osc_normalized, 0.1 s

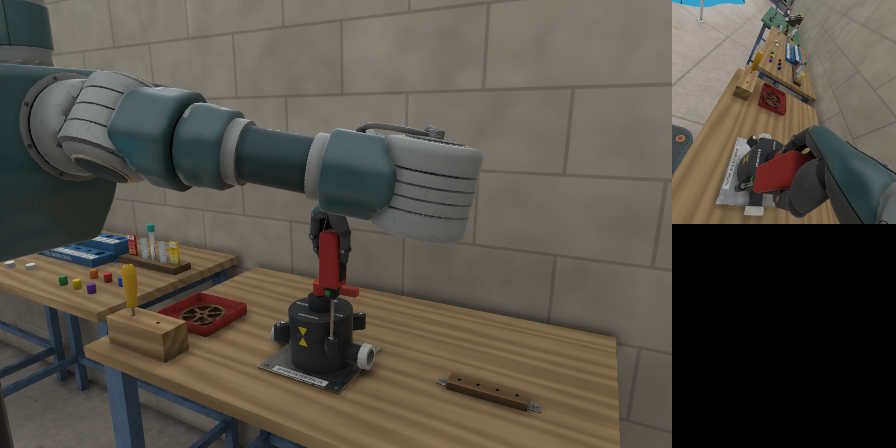R 445 -208 270, 0 -1 -100, 33 94 -1, 37, tips 7 18 124, 20 68 125, 5 73 125, -13 65 122, -28 68 109. Base. Camera -272 -641 538, 84 49 -24, 50 -86 -1

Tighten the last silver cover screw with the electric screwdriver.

[0.001, -0.001, 0.006, 0.001, -0.004, 0.113, 0.53, 0.000, 0.000, 0.000, -0.001, -0.010, 0.001, 0.000, 0.000, 0.000, 0.000, 0.000, 0.000, 0.000, 0.000, 0.000, 0.000, 0.000, 0.000]
